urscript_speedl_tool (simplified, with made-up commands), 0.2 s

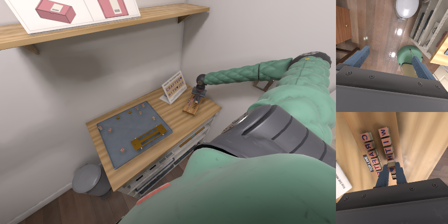R 257 710 738, 0 100 0, 88 0 -48, 18. L -685 499 -29, 0 100 0, 78 0 62, 110. Base. Head -38 49. Camera 784, 0 76 65, 100 0 0

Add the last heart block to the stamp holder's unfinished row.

right: speedl(in_tool([-0.005, -0.006, -0.001, 0.00, 0.00, 0.00]), a=5)
right: rq_move(235)
left: speedl(in_tool([0.000, 0.000, 0.000, 0.00, 0.00, 0.00]), a=5)
left: rq_move(0)
set_base([0.000, 0.000, 0.00])
set_head([0.00, 0.00])
